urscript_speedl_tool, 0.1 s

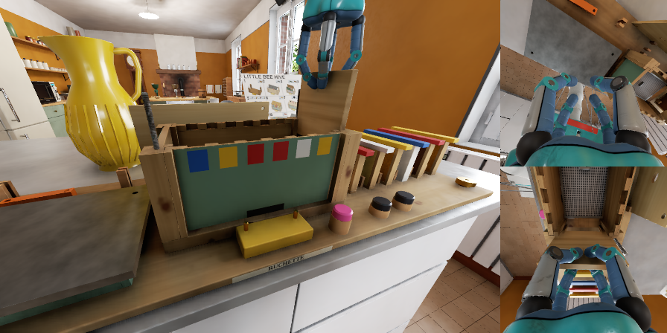R 120 -7 327, 2 100 2, 42 -3 90, 11, tips 0 -11 122, 11 0 122, 0 14 122, -13 0 122. L -258 -51 176, -1 100 1, -7 -1 100, 30, tips 0 22 123, 22 0 123, 0 -22 123, -22 0 123. Base. Head -17 24. Camera 208, 0 41 91, 100 0 0

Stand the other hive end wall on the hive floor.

speedl(in_tool([0.006, -0.003, 0.164, 0.00, 0.00, 0.00]), a=5) # right
rq_move(255) # right
set_thumb([0.000, 0.000, 0.000]) # right
set_index([0.000, 0.000, 0.000]) # right
set_middle([-0.010, 0.000, 0.000]) # right
set_ring([0.000, 0.000, 0.000]) # right
speedl(in_tool([0.000, 0.000, 0.000, 0.00, 0.00, 0.00]), a=5) # left
rq_move(194) # left
set_thumb([0.000, 0.000, 0.000]) # left
set_index([0.000, 0.000, 0.000]) # left
set_middle([0.000, 0.000, 0.000]) # left
set_ring([0.000, 0.000, 0.000]) # left
set_base([0.000, 0.000, 0.00])
set_head([0.00, 0.00])
